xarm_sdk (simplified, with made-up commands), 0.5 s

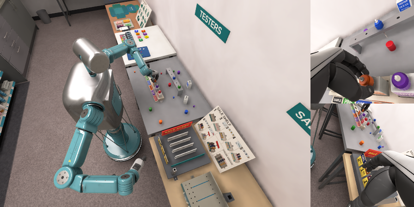R 280 -484 188, 0 0 -100, 51 86 0, 96, tips 15 -12 123, 21 106 124, 4 106 125. L 443 301 101, 0 1 -100, -67 -74 -1, 24, tips 16 -26 124, 24 -64 125, 6 -65 125. Base. Camera 380 -660 1114, 3 56 -83, 100 -9 -2
right.set_servo_cartesian([279.8, -484.1, 187.9, -179.9, 0.0, 149.7])
right.set_gripper_position(850)
right.move_thumb(15.0, -12.0, 123.1)
right.move_index(21.2, 105.6, 124.2)
right.move_middle(4.0, 106.3, 125.3)
left.set_servo_cartesian([443.0, 300.6, 100.9, -179.5, 0.4, -42.1])
left.set_gripper_position(213)
left.move_thumb(15.6, -25.8, 124.0)
left.move_index(24.1, -64.3, 125.3)
left.move_middle(6.5, -65.5, 125.2)
base.move(0.0, 0.0, 0.0)

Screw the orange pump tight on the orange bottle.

right.set_servo_cartesian([279.9, -484.0, 188.0, -180.0, 0.0, 149.6])
left.set_servo_cartesian([443.3, 300.6, 100.2, -180.1, 0.5, -74.3])
left.set_gripper_position(55)
left.move_thumb(16.2, -37.8, 121.3)
left.move_index(23.2, -57.7, 123.5)
left.move_middle(6.5, -58.6, 123.1)
